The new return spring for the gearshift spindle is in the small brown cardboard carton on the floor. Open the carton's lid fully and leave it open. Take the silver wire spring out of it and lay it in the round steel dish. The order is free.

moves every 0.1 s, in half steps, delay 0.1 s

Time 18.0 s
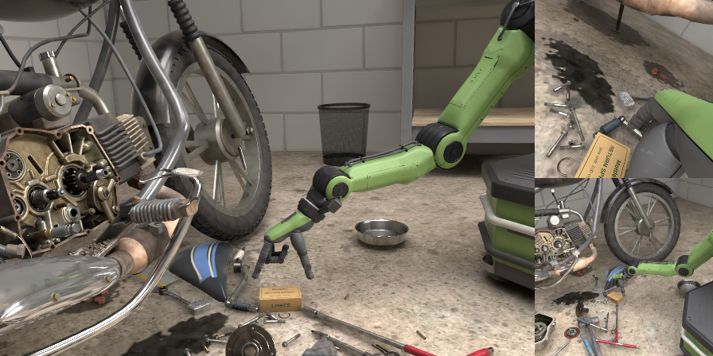C513 R503612499495599485400495501072t515488623i516605624m506544575r490540566e597550533

R490538460496498492500
R497530484
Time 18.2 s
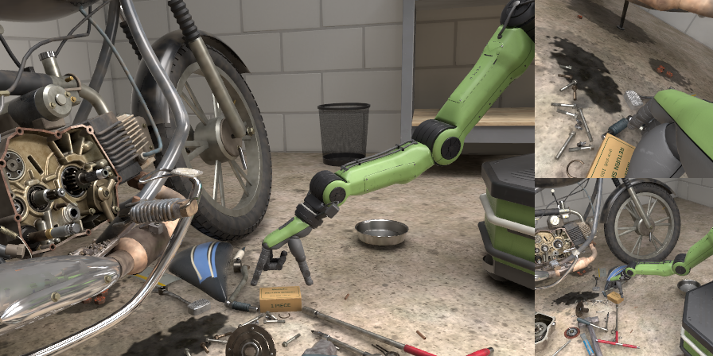C513 R502615495498599483400498500072t515488623i516605624m506544575r490540566e593547529

R502522498
R502512500500498500500
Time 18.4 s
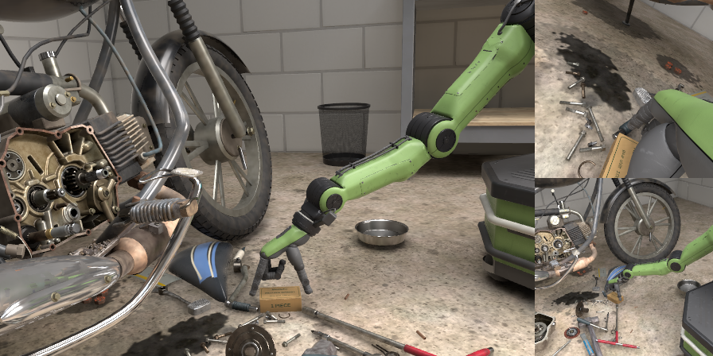C513 R502619493499598482400499500072t515488623i516605624m506544575r490540566e590543526

hold
hold
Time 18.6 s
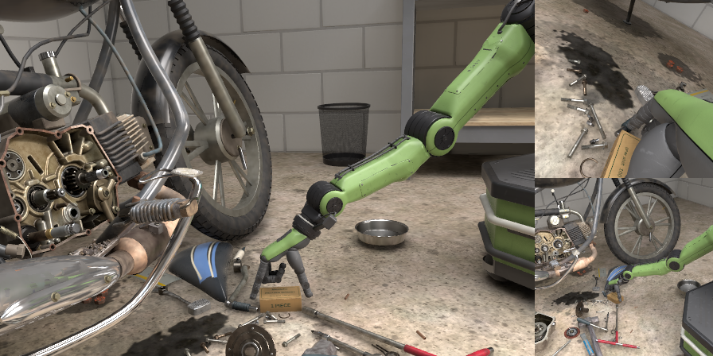C513 R502620493500598483400499499072t515488623i516605624m506544575r490540566e589543526

R500500500500500500500
R500500500
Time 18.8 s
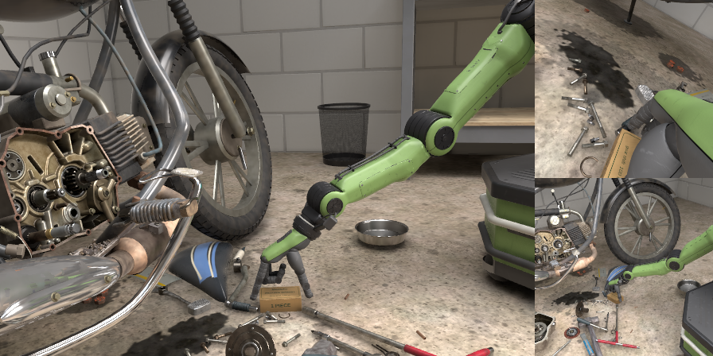C513 R502620493500599483400499499072t515488623i516605624m506544575r490540566e589543526

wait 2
R500502500
hold
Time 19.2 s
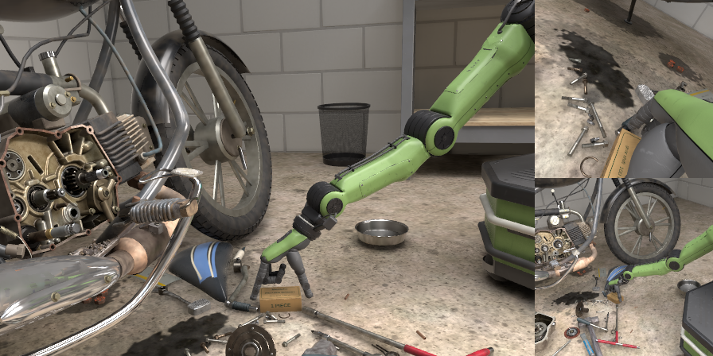C513 R502620493500598483400499499072t515488623i516605624m506544575r490540566e589542526

hold
R500500500
hold
Rt500503501i500497501
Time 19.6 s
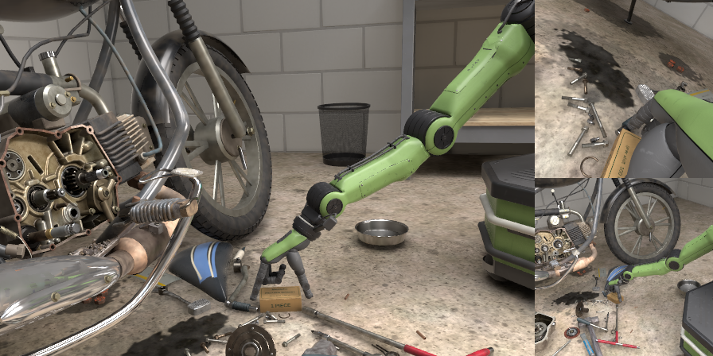C513 R502620493500598483400499499072t515488623i516605624m506544575r490540566e589542526

Rt500511501i499489501
Rt500511501i499489501
Rt500512500i500494500
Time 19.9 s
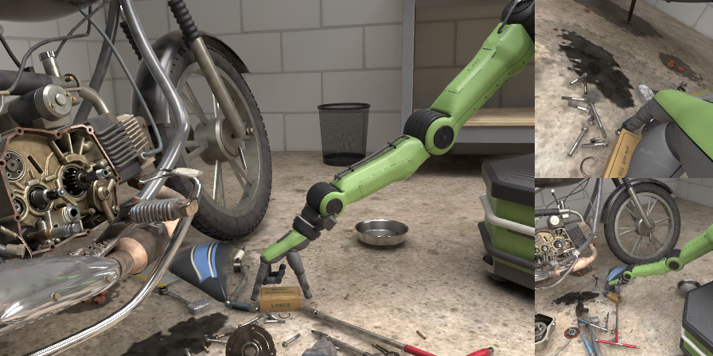C513 R502620493500598483400499499062t515494625i515598625m506544575r490540566e589542526

Rt500501500
Rm500500499r500500499
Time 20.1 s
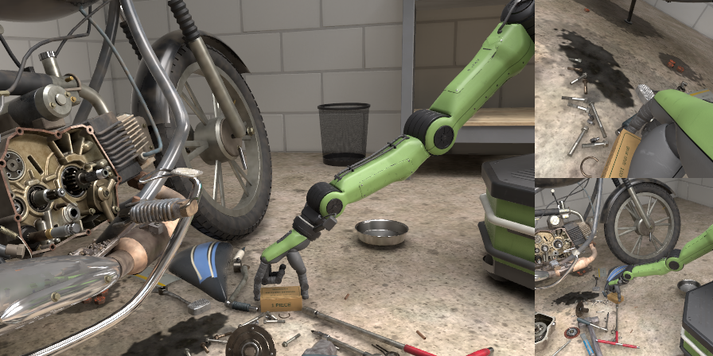C513 R502620493500598483400499499058t515497624i515597625m506544575r490540566e589542526

Ri500496501m500500498
Rr500500498
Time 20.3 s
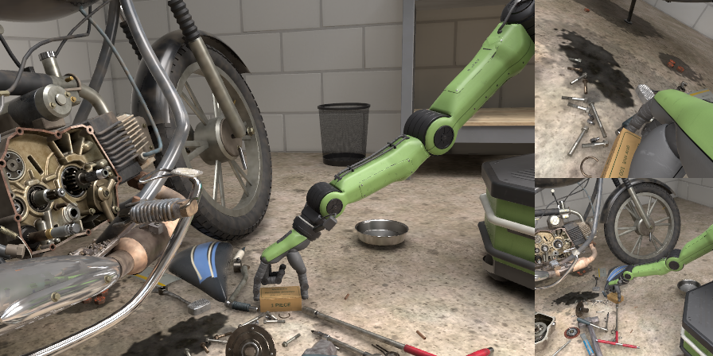C513 R502620493500598483400499499059t515496624i515597625m506544575r490540566e589542526

hold
Ri500499501
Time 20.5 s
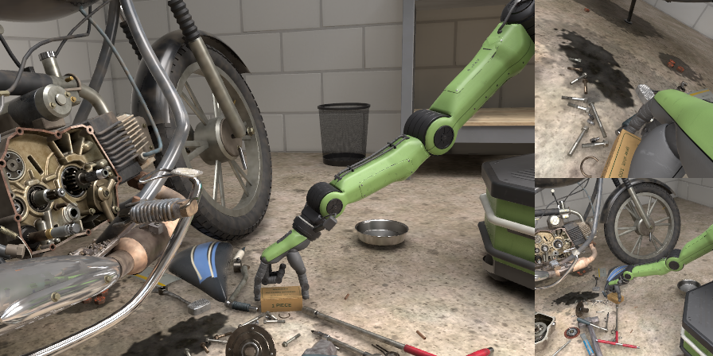C513 R502620493500598483400499499060t515495624i515596625m506544573r490540564e589542526

Rm500500499
hold
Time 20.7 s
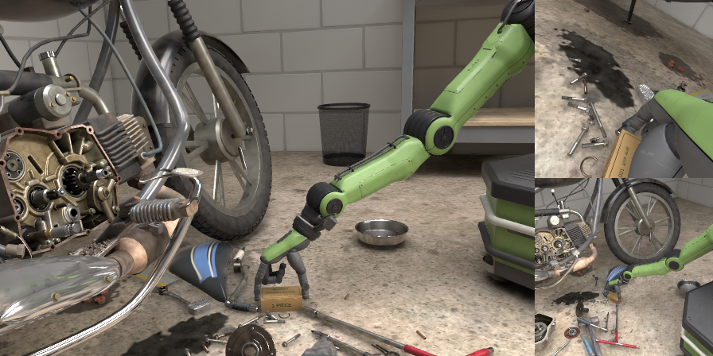C513 R502620493500598483400499499060t515495624i515597626m506544573r490540564e589542526

Ri500498500
hold
R500498500
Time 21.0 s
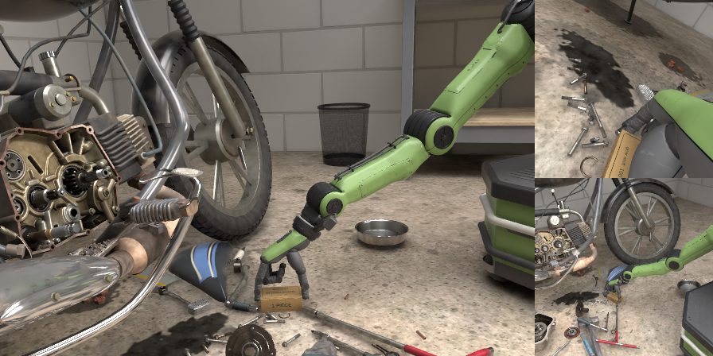C513 R502620493500598483400499499060t515495624i515596625m506544572r490540564e589542526

R500496500
R500494500
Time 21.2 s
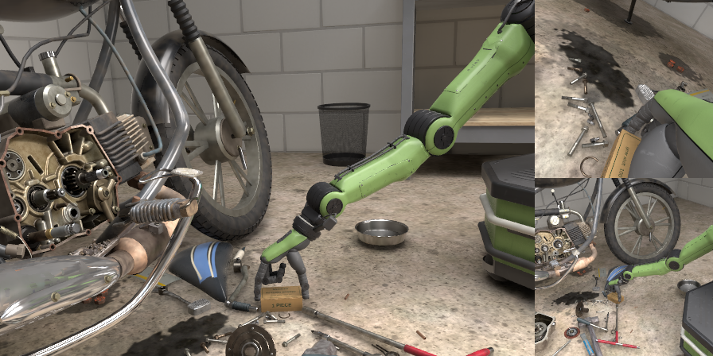C513 R502620493500599483400499499060t515495624i515596625m506544572r490540564e589542526

R500490500
R500490500
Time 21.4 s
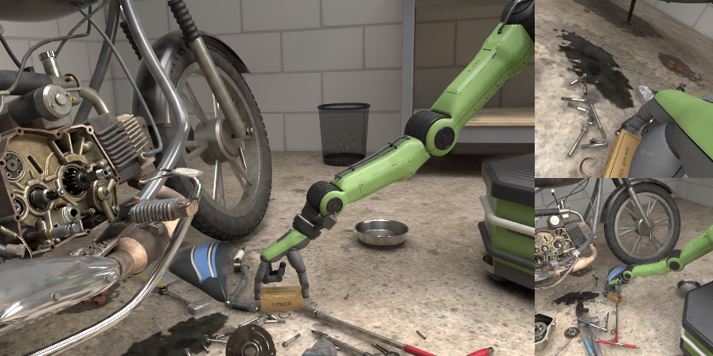C513 R502619493500599483400499499060t515495624i515596625m506544572r490540564e590543526

R500490500
hold
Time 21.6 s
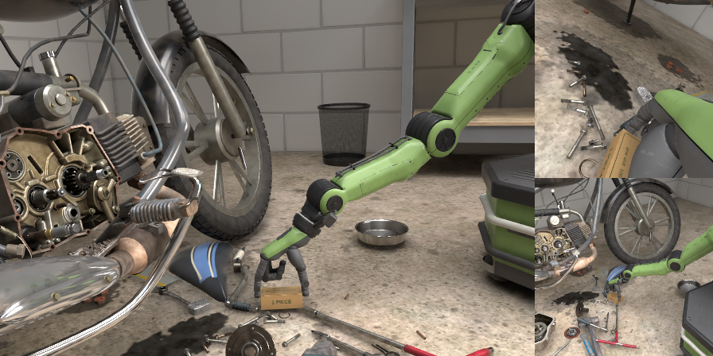C513 R502618493499599483400499499060t515495624i515596625m506544572r490540564e591544527

hold
hold
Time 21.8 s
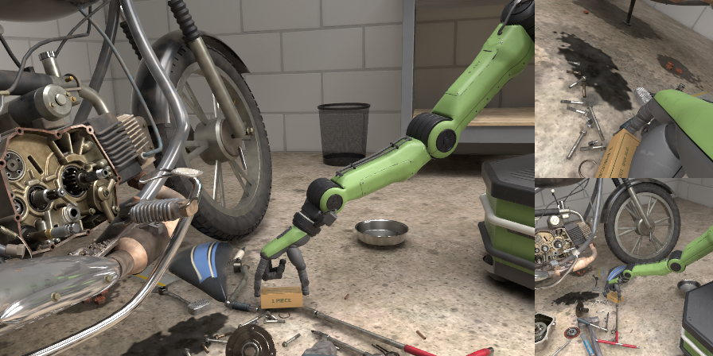C513 R502618493500599483400499499060t515495624i515596625m506544572r490540564e591544527

R500502500t500502501
R500506500
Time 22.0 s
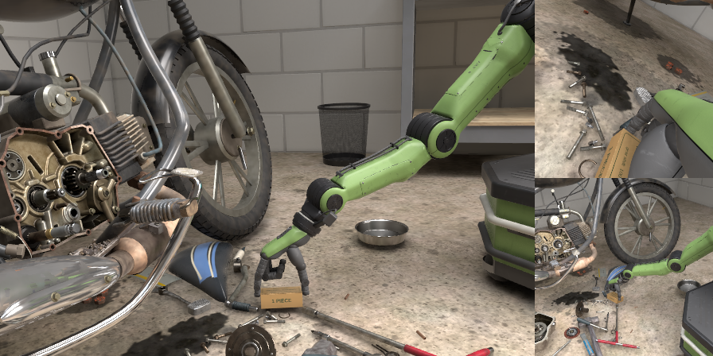C513 R502618493499599483400499499060t515495624i515596625m506544572r490540564e591544527

R500510500
R500510500
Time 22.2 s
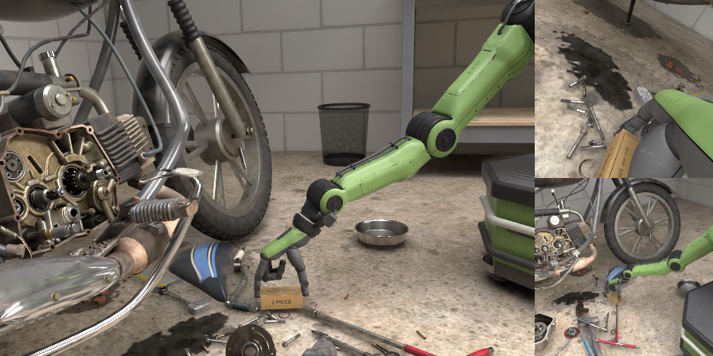C513 R502619493500599483400499499060t515495625i515596625m506544572r490540564e591544527

R500506500
R500502498
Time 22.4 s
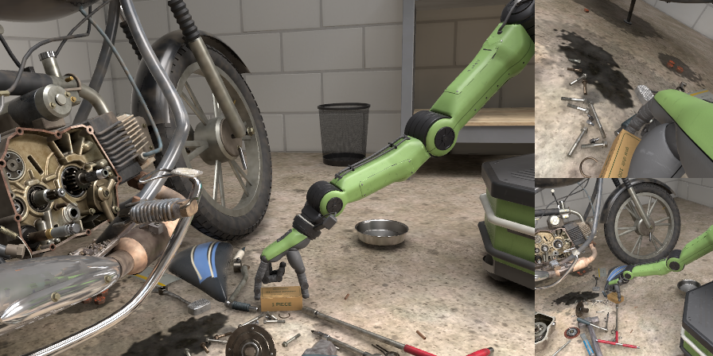C513 R502620493500599483400500499060t515495625i515596625m506544572r490540564e590543526

hold
R500500500
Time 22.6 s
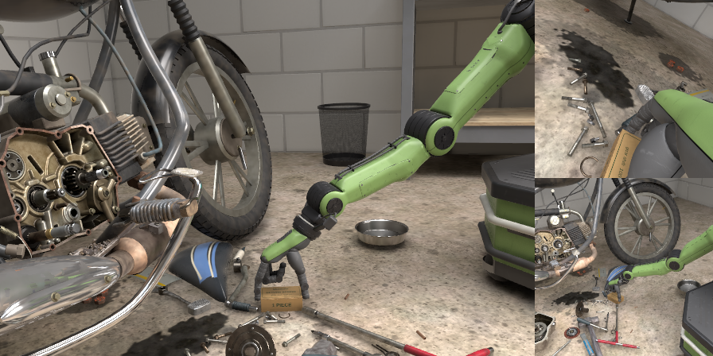C513 R502620493500599483400500499060t515495625i515596625m506544572r490540564e589543526

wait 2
Rt500501500i500499500
Rt500499500i500499500
Rt500498500i500502500
Rt500497500i500503500
